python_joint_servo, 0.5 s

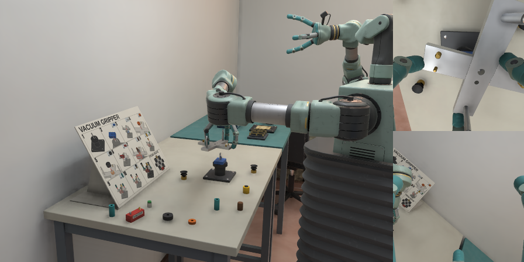R joints 90 59 -19 130 -124 90 -84, 424 -219 561, 82 57 -7, 58 -81 12, 142, tips 0 -82 147, 71 41 147, -71 41 147. L joints 89 18 -78 81 -138 127 69, 551 72 148, -1 1 -100, 63 77 0, 104, tips 0 63 147, 48 -27 147, -54 -31 147. Torso joints 358. Base. Camera -241 1242 538, 60 -76 -24, -78 -62 1
right.servo_j([1.563, 1.025, -0.332, 2.264, -2.161, 1.576, -1.471])
right.gripper.move(0.142)
right.move_thumb(0.000, -0.082, 0.147)
right.move_index(0.071, 0.041, 0.147)
right.move_middle(-0.071, 0.041, 0.147)
left.servo_j([1.556, 0.316, -1.363, 1.422, -2.403, 2.217, 1.199])
left.gripper.move(0.104)
left.move_thumb(0.000, 0.063, 0.147)
left.move_index(0.048, -0.027, 0.147)
left.move_middle(-0.054, -0.031, 0.147)
torso.move(0.358)
base.move(0.000, 0.000, 0.000)

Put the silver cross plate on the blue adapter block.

right.servo_j([1.565, 1.023, -0.333, 2.264, -2.161, 1.577, -1.470])
left.servo_j([1.485, 0.238, -1.325, 1.382, -2.485, 2.213, 1.450])
left.gripper.move(0.090)
left.move_thumb(0.000, 0.052, 0.148)
left.move_index(0.032, -0.018, 0.145)
left.move_middle(-0.038, -0.022, 0.147)
